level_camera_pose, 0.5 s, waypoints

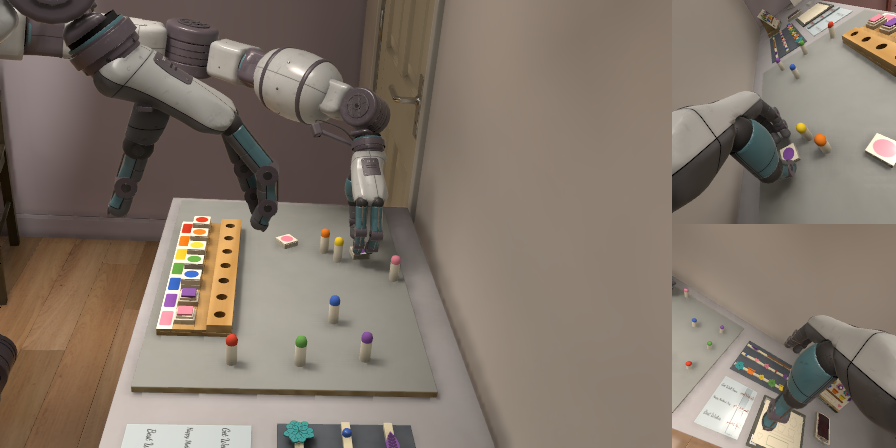R -124 334 705, 0 100 0, 100 0 7, 119, tips 21 -14 152, 30 130 154, 6 130 155. L 100 670 1314, 0 100 -1, -24 1 97, 41, tips 21 -27 153, 34 -88 154, 9 -89 154. Base. Camera 722, 3 44 90, 100 -8 0
R469583426500600500600500507119t500500500i500500500m500500500 L525668579500600499476501597041t500500500i500500500m500500500 B500500500

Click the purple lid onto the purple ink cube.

L525668579500600500477500597041
